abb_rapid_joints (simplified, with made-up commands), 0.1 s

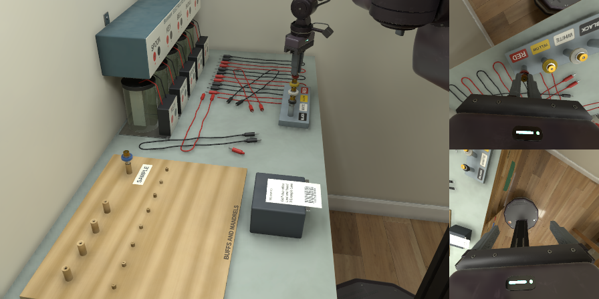R joints 157 22 -123 137 -43 40 -156, 301 -69 323, 0 0 -100, 0 -100 0, 110. L joints 90 -4 -128 39 -64 28 -9, 627 65 94, 0 0 -100, -52 86 0, 12. Torso joints 832. Base. Camera -436 731 635, 76 -30 -58, -36 -93 1
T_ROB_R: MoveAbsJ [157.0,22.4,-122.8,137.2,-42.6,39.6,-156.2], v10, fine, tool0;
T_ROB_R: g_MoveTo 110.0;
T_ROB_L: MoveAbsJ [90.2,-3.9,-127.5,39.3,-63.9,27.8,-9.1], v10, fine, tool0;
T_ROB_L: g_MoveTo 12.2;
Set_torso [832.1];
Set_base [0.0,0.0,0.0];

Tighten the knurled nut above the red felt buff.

T_ROB_R: MoveAbsJ [157.3,22.6,-122.7,137.2,-42.7,40.0,-156.3], v20, fine, tool0;
T_ROB_L: MoveAbsJ [90.9,-3.3,-127.7,40.7,-63.5,27.9,-36.3], v60, fine, tool0;
T_ROB_L: g_MoveTo 0.0;
Set_torso [829.9];
Set_base [-0.1,0.1,0.0];
